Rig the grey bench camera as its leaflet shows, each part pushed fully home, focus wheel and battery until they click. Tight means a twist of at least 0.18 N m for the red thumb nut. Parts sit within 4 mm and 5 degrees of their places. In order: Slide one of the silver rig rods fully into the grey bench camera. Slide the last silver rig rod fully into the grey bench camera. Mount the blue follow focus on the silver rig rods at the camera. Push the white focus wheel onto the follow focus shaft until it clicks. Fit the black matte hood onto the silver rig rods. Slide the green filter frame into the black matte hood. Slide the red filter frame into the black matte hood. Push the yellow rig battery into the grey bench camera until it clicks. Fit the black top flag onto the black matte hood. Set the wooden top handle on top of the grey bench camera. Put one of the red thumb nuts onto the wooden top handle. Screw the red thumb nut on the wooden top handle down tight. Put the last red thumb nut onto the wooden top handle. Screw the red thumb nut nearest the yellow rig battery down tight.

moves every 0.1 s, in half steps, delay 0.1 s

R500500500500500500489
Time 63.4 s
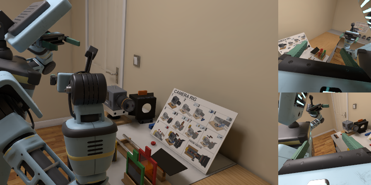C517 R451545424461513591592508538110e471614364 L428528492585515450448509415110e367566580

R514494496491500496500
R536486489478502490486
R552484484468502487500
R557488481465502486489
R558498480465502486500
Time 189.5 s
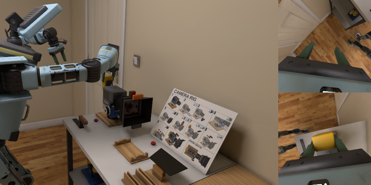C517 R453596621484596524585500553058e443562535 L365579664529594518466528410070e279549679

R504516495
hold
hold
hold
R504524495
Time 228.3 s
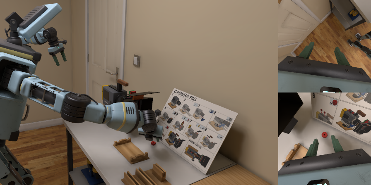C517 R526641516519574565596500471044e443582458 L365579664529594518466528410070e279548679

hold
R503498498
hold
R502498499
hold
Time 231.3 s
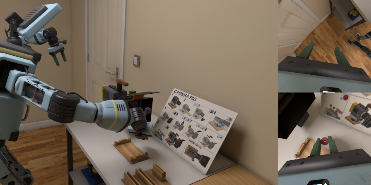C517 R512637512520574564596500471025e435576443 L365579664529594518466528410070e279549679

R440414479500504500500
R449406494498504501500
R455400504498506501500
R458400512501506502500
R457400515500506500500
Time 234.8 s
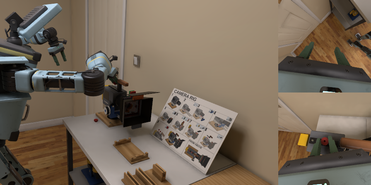C517 R469592598541574553579501439025e453566493 L365579664529594518466528410070e279549679

hold
hold
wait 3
R500504500
R500508500
R500514500
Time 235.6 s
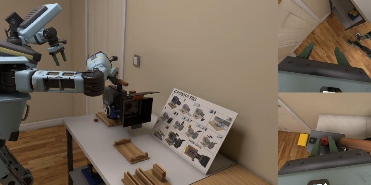C517 R469593598541574553579501439025e453566493 L365579664529594518466528410070e279549679

R500514500
R500512500e500498500
R500510500
hold
hold
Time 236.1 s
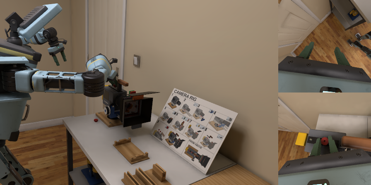C517 R469596598541574553579500439025e453567493 L365579664529594518466528410070e279549679

hold
R500502500
R500504500
R500504500
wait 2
R500502500500500500517
hold
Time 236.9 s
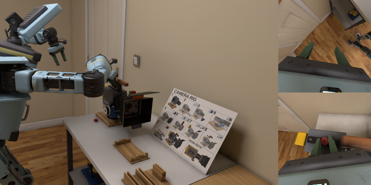C517 R469596598541574553579500439025e453567493 L365579664529594518466528410070e279549679

hold
hold
R500500500493500504500
R500502500484500512500
R500504500477500516500
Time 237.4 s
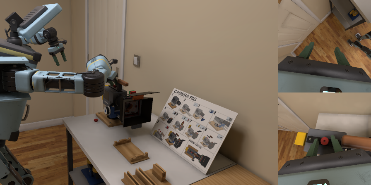C517 R469597598540576552579500438042e453567494 L365579664529594518466528410070e279549679

R499504498474500519500
R499504498473500521497
R497502499475500520500
R497502499474500519500
R499502498474500519500
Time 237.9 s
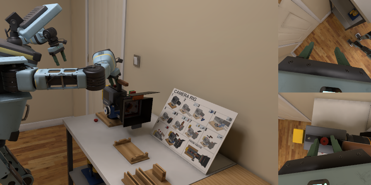C517 R469598598525591532579501439039e453563504 L365579664529594518466528410070e279549679

R499502498474502519500
R498502497474502519500
R498500497475500520500
R499500498475500520500
R499500498481500514500
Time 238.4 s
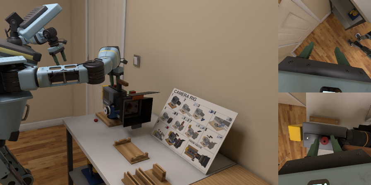C517 R468598597506599509579501438039e450559518 L365579664528594518466528410070e279549679

hold
R500500500498500501500
hold
R500500500
R500500500500476500500
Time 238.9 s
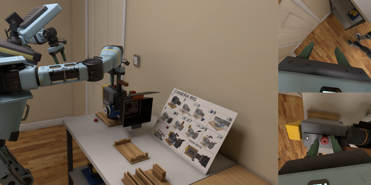C517 R468598597499600500579501438039e447558524 L365579664529594518466528410070e279549679

R500500500500432500500
R500500500500402500500
R500500500500392500500
R500500500500392500500
R500500500500392500500
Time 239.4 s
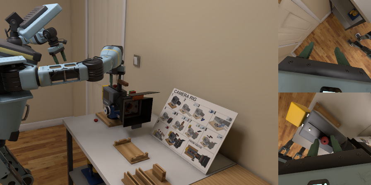C517 R468598597500600500600500498039e447558524 L365579664529594518466528410070e279549679

R500500500500390500500
R500500500500390500500
R500500500500392500500
R500500500501392502500
R500500500501392502500
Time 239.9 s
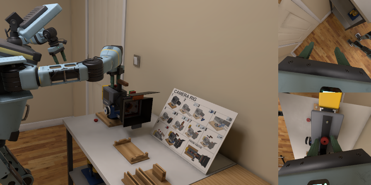C517 R468598597500600500553500585039e447559524 L365579664529594518466528410070e279549679

R500502500500390500500
R500500500500392500500
R500500500500392500500
R500500500500392500500
R500500500500392500500
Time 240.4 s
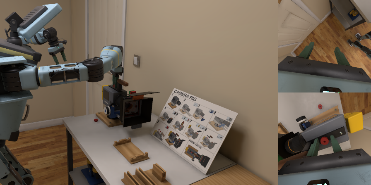C517 R468598597500600501455499589039e447559524 L365579664529594518466528410070e279549679

R500500500500416500500
R500500500500458500500
hold
hold
R500500500500502500461
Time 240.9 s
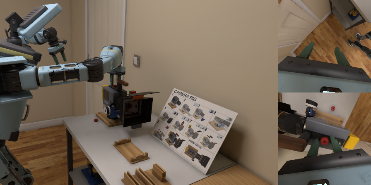C517 R468598597500600501412499548039e447559524 L365579664529594518466528410070e279549679

hold
hold
hold
R500500500500508500500
R500500500499546498500
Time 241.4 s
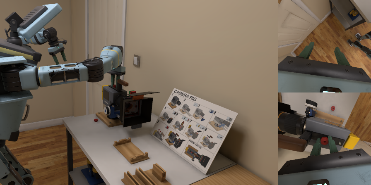C517 R468598597500600501413499549024e447559524 L365579664529594518466528410070e279549679

R500500500499586498500
R500500500500604500500
R500500500500608500500
R500500500500610500500
R500500500500610500500
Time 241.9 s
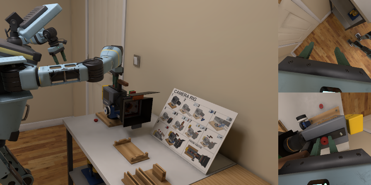C517 R468598597500600500469500595024e447559524 L365579664529594518466528410070e279549679

R500500500500608500500
R500500500500608500500
R500500500500608500500
R500500500500608500500e500492500
R500500500500610500500
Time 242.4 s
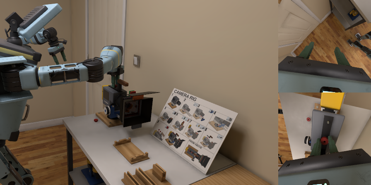C517 R468598597500600500566500576024e447559524 L365579664529594518466528410070e279549679

R500500500500610500500
R500500500500608500500
R500500500500608500500
R500500500500608500500
R500500500500610500500
